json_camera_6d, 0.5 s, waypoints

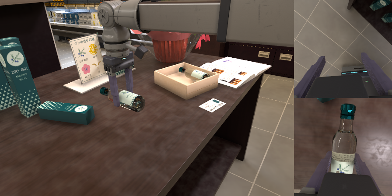R -71 1 622, 6 88 47, 63 -39 67, 47. L -186 403 -115, 6 88 47, -10 -46 88, 80. Camera 397, -5 -88 -47
{"right": {"position": [-0.071, 0.001, 0.622], "rotation": [-0.772, -0.258, 0.581, 0.633, -0.394, 0.667], "gripper": 0.047}, "left": {"position": [-0.186, 0.403, -0.115], "rotation": [-0.993, 0.098, -0.065, -0.103, -0.464, 0.880], "gripper": 0.080}}

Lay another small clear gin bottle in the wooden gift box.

{"right": {"position": [0.055, -0.075, 0.748], "rotation": [-0.656, -0.321, 0.683, 0.753, -0.344, 0.561], "gripper": 0.030}, "left": {"position": [-0.185, 0.403, -0.114], "rotation": [-0.993, 0.097, -0.065, -0.103, -0.465, 0.879], "gripper": 0.080}}
